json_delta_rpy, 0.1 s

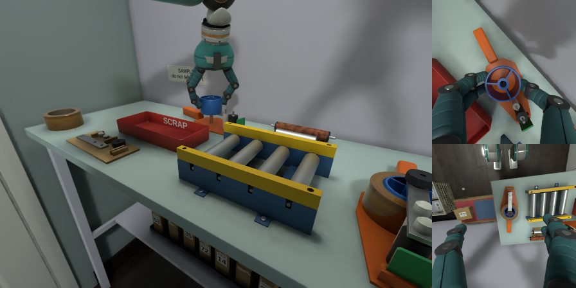R 408 -33 268, 0 0 -100, 0 100 0, 126, tips 0 -75 146, 12 74 147, -12 74 147. L 580 388 67, 22 25 -94, 74 -67 0, 50, tips 0 33 145, 12 -34 147, -12 -34 147. Base. Camera 165 56 189, 72 55 -42, 61 -79 0

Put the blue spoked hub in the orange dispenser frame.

{"left": {"position": {"x": 0.0, "y": 0.1, "z": -7.6}, "grip": 0.28}}
